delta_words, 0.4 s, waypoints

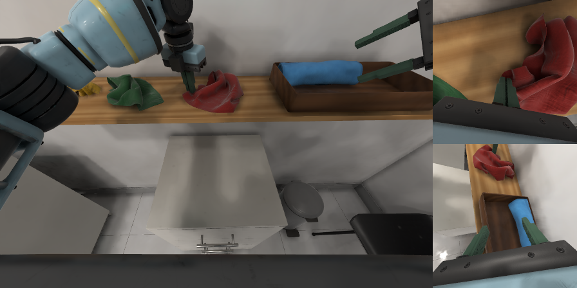R 328 119 353, -55 67 50, 0 -60 80, 71. L -83 235 445, 6 99 11, 92 -1 -39, 2. Base. Head 0 49. Camera 1324, 0 75 66, 100 0 0

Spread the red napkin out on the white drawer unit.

R left 13 up 1 near 43 tipnear 5 ccw 6 tipleft 9 open 5 L up 29 tipaway 0 open 1 B500500500 E500499
